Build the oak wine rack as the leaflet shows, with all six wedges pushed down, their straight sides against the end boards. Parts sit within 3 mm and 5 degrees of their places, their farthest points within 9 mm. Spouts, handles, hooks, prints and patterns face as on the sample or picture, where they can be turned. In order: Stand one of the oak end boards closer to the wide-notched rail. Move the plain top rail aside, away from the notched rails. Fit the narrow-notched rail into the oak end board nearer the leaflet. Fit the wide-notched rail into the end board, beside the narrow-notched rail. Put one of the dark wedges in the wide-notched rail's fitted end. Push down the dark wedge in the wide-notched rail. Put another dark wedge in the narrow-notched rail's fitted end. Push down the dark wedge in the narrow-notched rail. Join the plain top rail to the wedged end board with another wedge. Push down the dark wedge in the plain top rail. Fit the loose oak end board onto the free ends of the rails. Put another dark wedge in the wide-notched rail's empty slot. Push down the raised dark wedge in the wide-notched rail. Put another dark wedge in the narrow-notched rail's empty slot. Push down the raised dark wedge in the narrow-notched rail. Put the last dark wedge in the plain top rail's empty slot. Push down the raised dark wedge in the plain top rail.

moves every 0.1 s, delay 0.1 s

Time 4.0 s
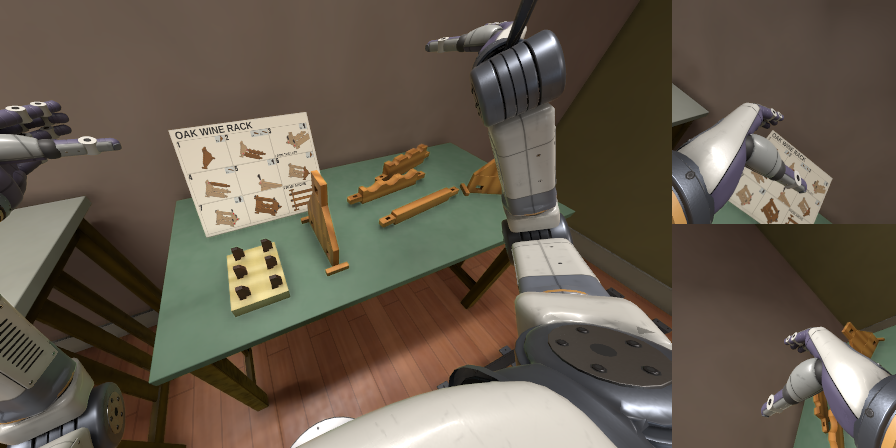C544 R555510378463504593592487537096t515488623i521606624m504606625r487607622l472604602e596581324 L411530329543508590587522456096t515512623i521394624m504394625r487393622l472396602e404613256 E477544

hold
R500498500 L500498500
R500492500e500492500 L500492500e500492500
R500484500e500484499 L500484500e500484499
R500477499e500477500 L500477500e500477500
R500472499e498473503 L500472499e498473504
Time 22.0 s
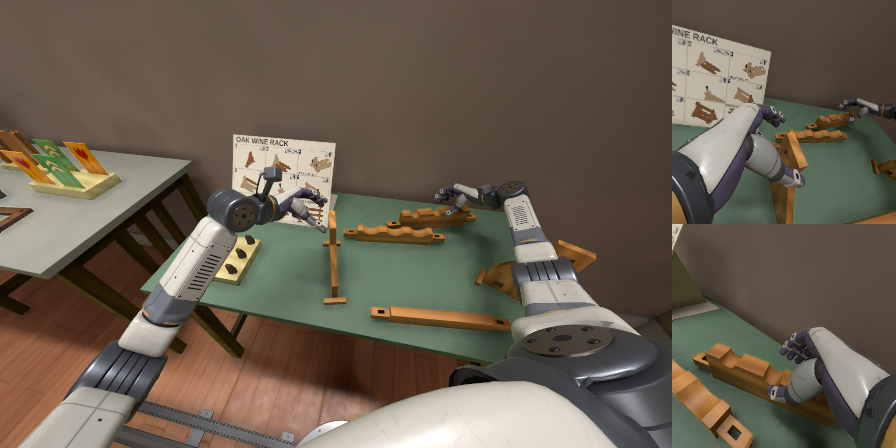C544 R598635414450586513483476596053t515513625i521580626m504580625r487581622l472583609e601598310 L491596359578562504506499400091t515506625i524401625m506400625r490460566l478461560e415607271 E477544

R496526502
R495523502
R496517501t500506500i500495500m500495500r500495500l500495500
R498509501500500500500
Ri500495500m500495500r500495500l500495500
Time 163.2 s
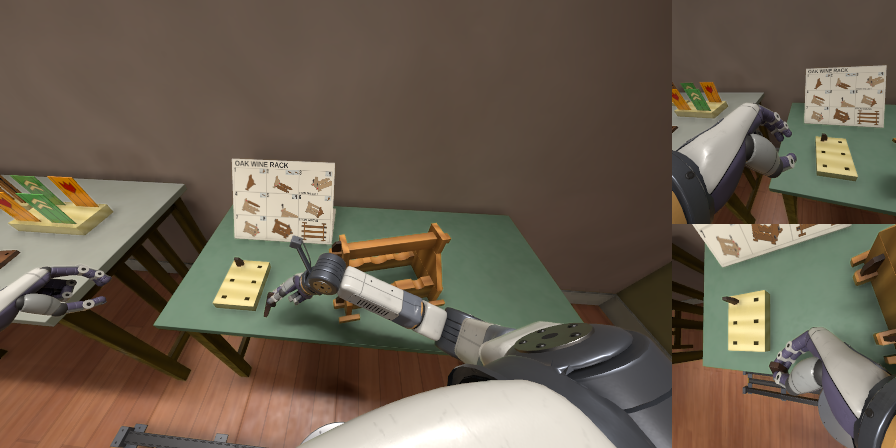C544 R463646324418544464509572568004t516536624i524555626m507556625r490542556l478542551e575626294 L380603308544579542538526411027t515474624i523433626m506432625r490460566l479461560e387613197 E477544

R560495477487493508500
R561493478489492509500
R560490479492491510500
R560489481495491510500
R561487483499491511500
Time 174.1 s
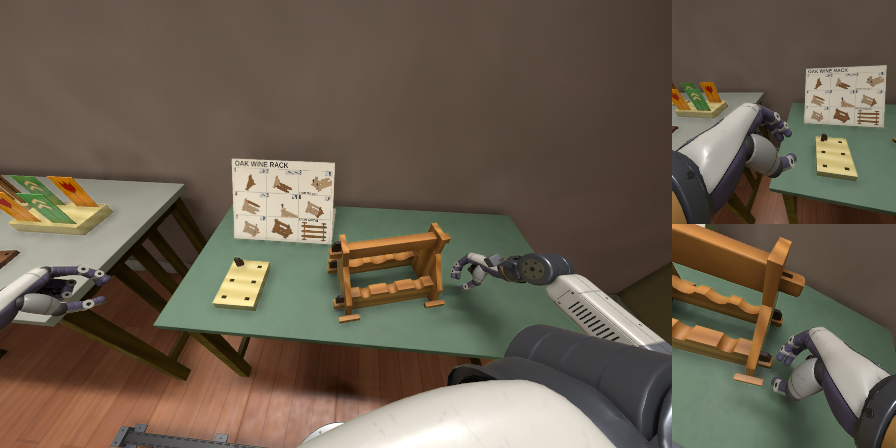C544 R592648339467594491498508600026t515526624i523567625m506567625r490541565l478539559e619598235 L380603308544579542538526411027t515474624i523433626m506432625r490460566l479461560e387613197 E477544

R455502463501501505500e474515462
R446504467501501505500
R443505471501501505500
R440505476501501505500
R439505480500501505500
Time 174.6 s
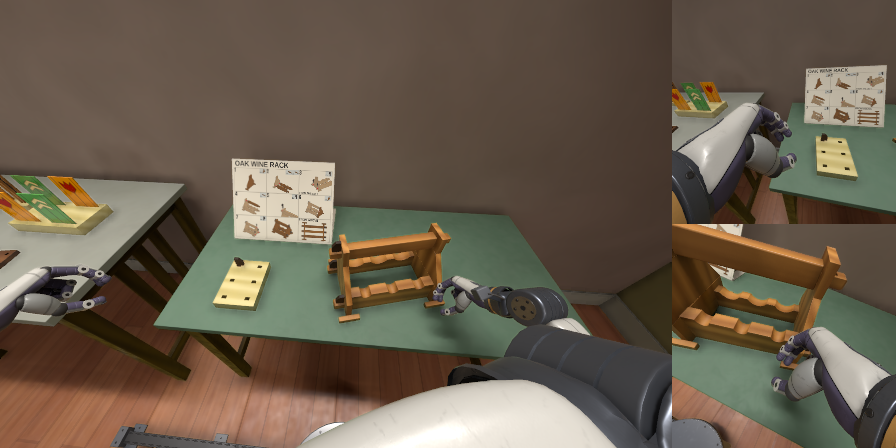C544 R568649322459591494500506600026t515526624i523567625m506567625r490540566l479539559e606606219 L380603308544579542538526411027t515474624i523433626m506432625r490460566l479461560e387613197 E477544

R437504484500501504500
R437504487501501504500
R437503490501501504500e463524496
R436502493501501504500e475519506
R435501497501500504500e484519516
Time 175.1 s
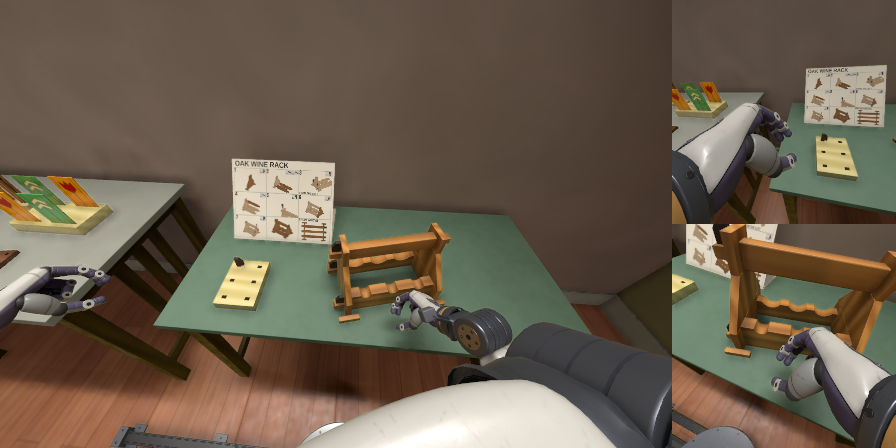C544 R536651315452588496502505600026t515526624i523567625m506567625r490540566l479539559e589618216 L380603308544579542538526411027t515474624i523433626m506432625r490460566l479461560e387613198 E477544

R437501500501500504500e488520523
R437500503500501504500e487523532
R437499506501501504500e483525537
R436498510501501505500e475526541
R437498514501501505500e475525548
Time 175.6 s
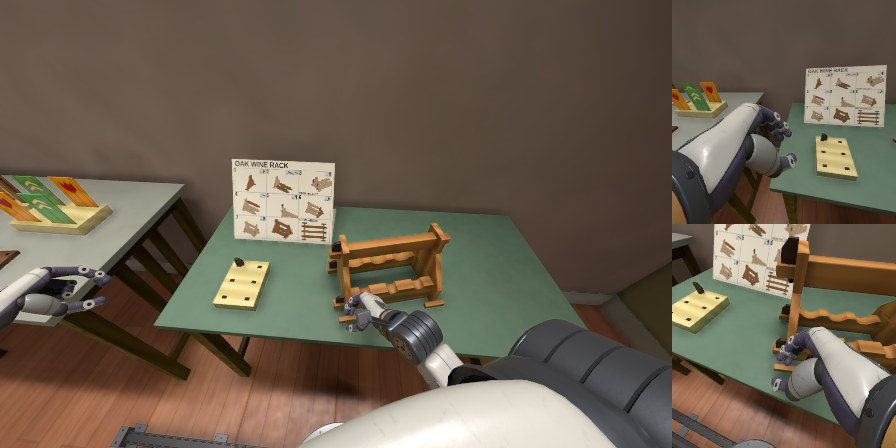C544 R503651316446584499503504600026t515526624i523567625m506567625r490540566l479539559e580630232 L380603308544579542538526411027t515474624i523433626m506432625r490460566l479461560e387613197 E477544

R439497518501501504500e473521554
R441497522501501504500e474516561
R442497526501501504500e471511562
R443498529501500504500e473506567
R445498531501500504500e471500565
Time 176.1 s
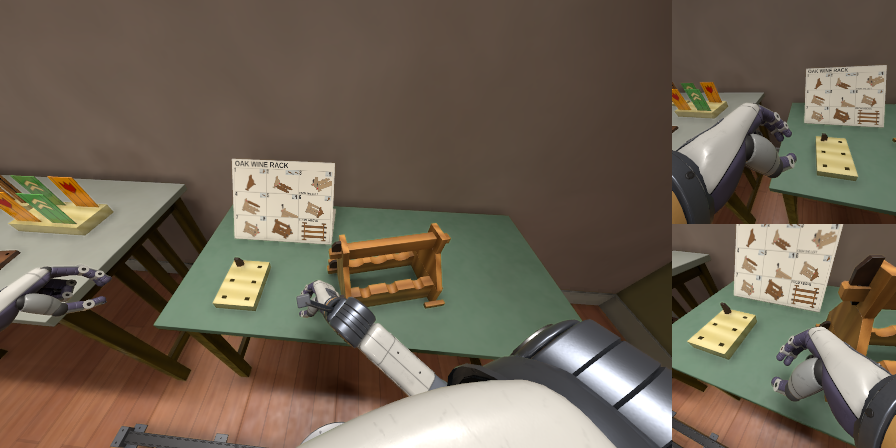C544 R472649327440580501505502600026t515526624i523567625m506567625r490540566l479539559e565638262 L380603308544579542538526411027t515474624i523433626m506432625r490460566l479461560e387613197 E477544

R446499535501501504500e469495562
R447500537500501504500e469488562
R449501539500501504500e471481565
R451503541501501504500e468479555
R453505542501501504500e461482537
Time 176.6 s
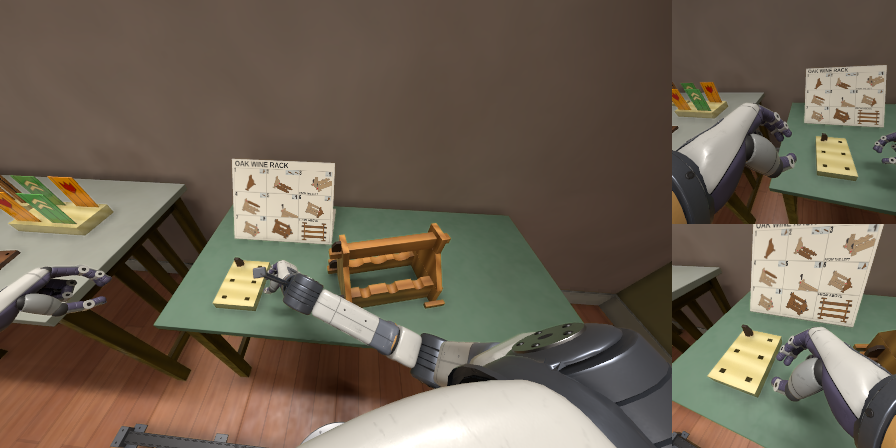C544 R445649345435576503506501600026t515526624i523567625m506567625r490540566l479539559e550631293 L380603308544579542538526411027t515474624i523433626m506432625r490460566l479461560e387613197 E477544

R452507541500501504500e454484523
R452508540500501504500e451483518
R457509536501501503500
R464510532
R474508523500500502500e471481512
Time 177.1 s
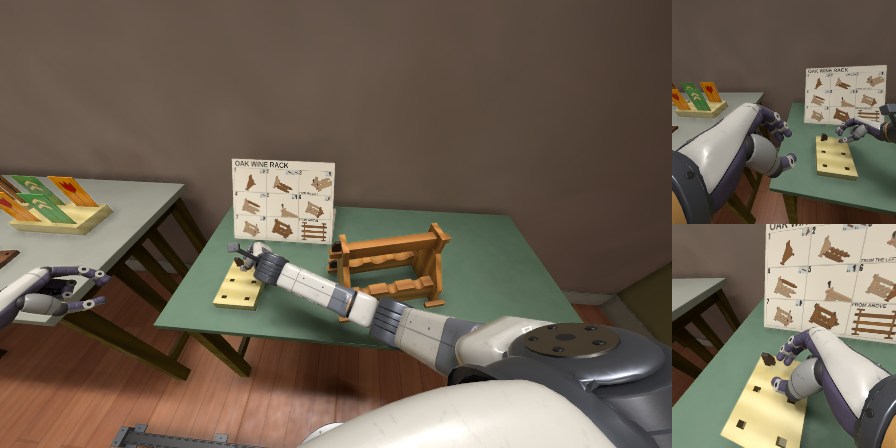C544 R422652365431573505507500600026t515526624i523567625m506567625r490540566l479539559e527622303 L380603308544579542538526411027t515474624i523433626m506432625r490460566l479461560e387613197 E477544

R483506515500500502500e483483513
R492504507e492490508
R497502502e497497502
hold
hold
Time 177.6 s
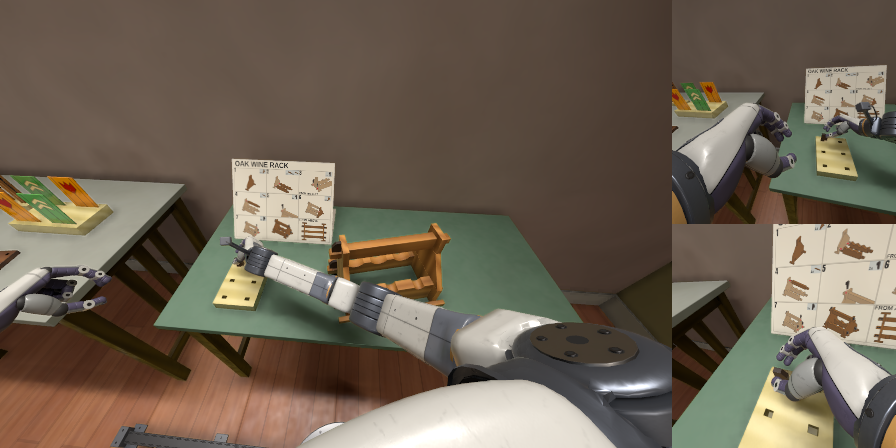C544 R415655370430571505507500600026t515526624i523567625m506567625r490540566l479539559e522617306 L380603308544579542538526411027t515474624i523433626m506432625r490460566l479461560e387613197 E477544

R498505501
R497510502500501500500e495496503
R496514504e493492506
R497516505500502499500e493491507
R497514503e493493505
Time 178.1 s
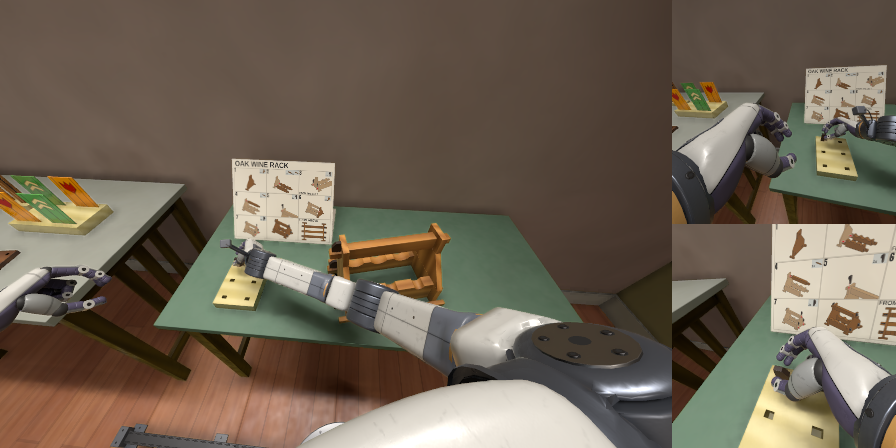C544 R414660372430572506509500600026t515526624i523567625m506567625r490540566l479539559e519615308 L380603308544579542538526411027t515474624i523433626m506432625r490460566l479461560e387613197 E477544

R499512501t500504500i500495500m500495500e496496503
hold
R500503500t500504500i500495500
Rt500504500i500494500m500495500
Ri500495500m500495500
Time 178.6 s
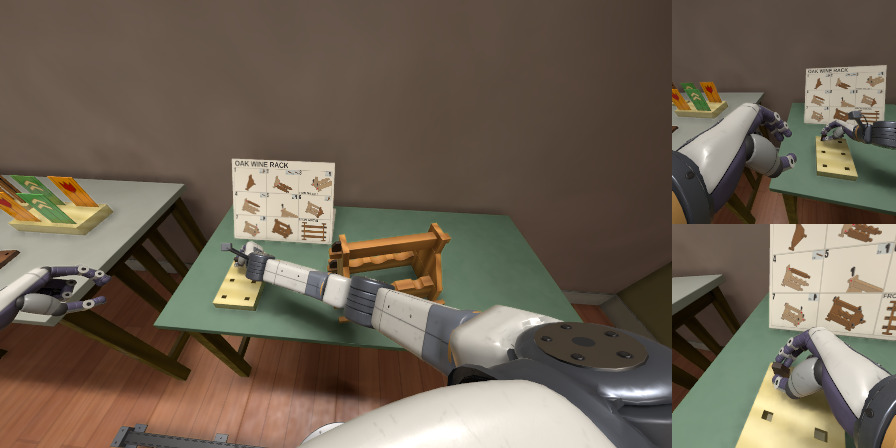C544 R413663372431572506509500600016t515531624i524561626m506562625r490540566l479539559e518613309 L380603308544579542538526411027t515474624i523433626m506432625r490460566l479461560e387613197 E477544

Rt500503500i500494500m500495500
Rt500504500i500494500m500495500
Rt500504500i500494500m500495500
Rt500499500m500495500
Rt500505499i499497499m500498499
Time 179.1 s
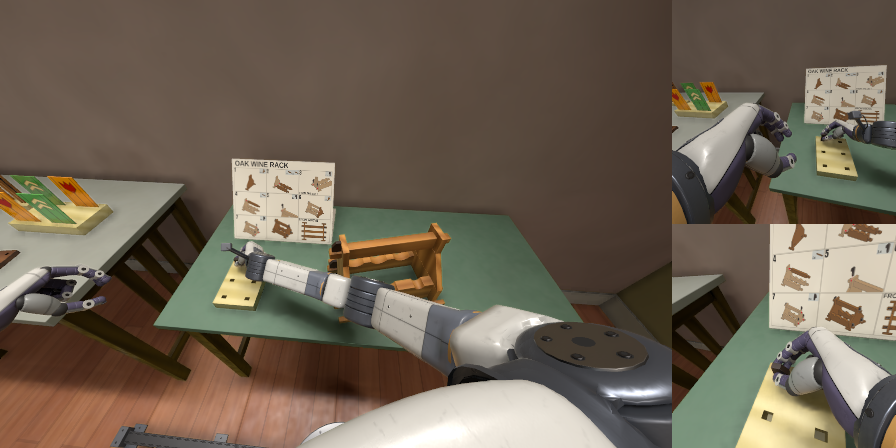C544 R413662372431572506509500600007t515533625i524554626m507555626r490540566l479539559e518613309 L380603308544579542538526411027t515474624i523433626m506432625r490460566l479461560e387613197 E477544

Rt501513496i498494497m499496497r500500498l500501498
Rt502521492i498492496m499493495r500500497l501500497
R500499500t503521492i498491496m499492495l501501497
R500491500i498489496m499491496r500500497l501501498e505496506
R501483500t502519493r500500497l501501498e509493512
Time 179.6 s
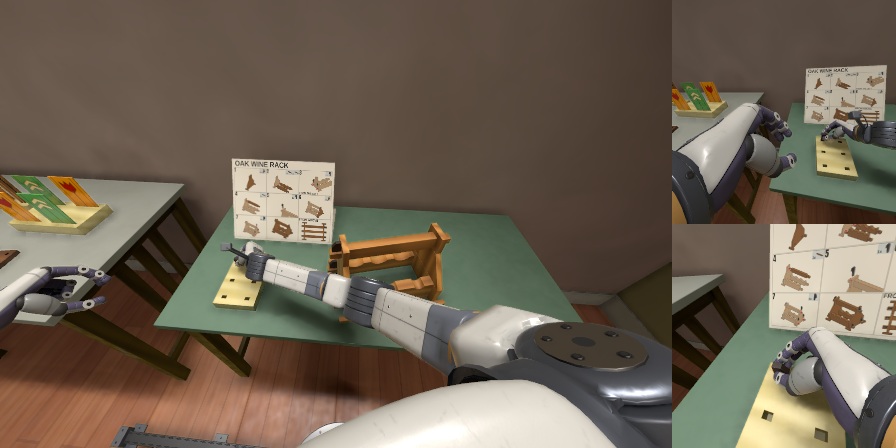C544 R413662372431572506509500600004t515536624i524555626m506555625r490540563l479540556e519613309 L380603308544579542538526411027t515474624i523433626m506432625r490460566l479461560e387613197 E477544

R501475500l500500498e511493513
R501470499499500500500m500490495r500500497l500500498e510494511
R502464493495502500500e509495509
R504458486490505500500r500501497l500501498e508494509
R511452480484506499500
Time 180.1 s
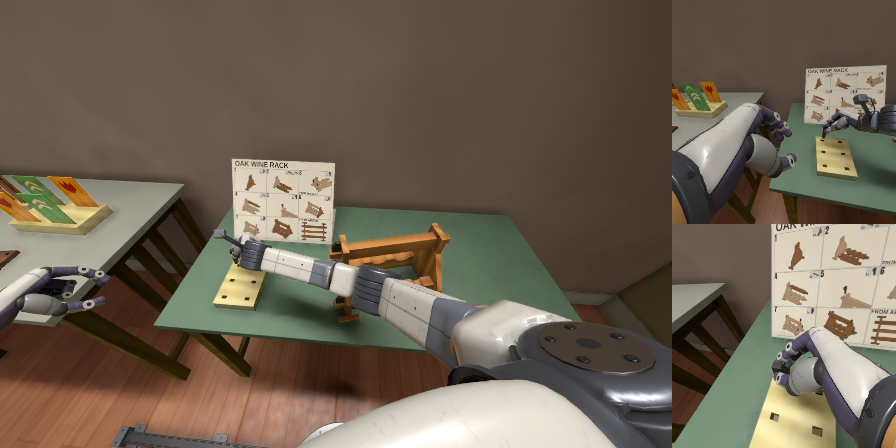C544 R414646369431572504513507599004t515535624i524554626m506555625r490540559l479541553e523610315 L380603308544579542538526411027t515474624i523433626m506432625r490460566l479461560e388613197 E477544

R519448479481505499500
R529448480480501500500r499501499l500501498
R537451484481497502500e529494516
R545455489483493504500
R550460495486491506500t503519493r500501499e541500508
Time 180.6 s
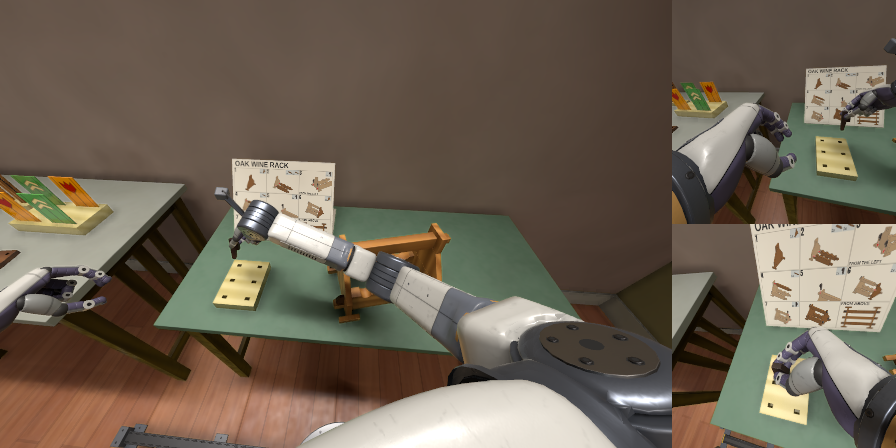C544 R429620359430569482513537592004t515535624i524554626m506555625r490542557l478542551e535607322 L380603308544579542538526411027t515474624i523433626m506432625r490460566l479461560e388613197 E477544

R556466499490489508500
R559470503494488509500
R561475507498488510500
R563479510501489512500
R564483511505491512500
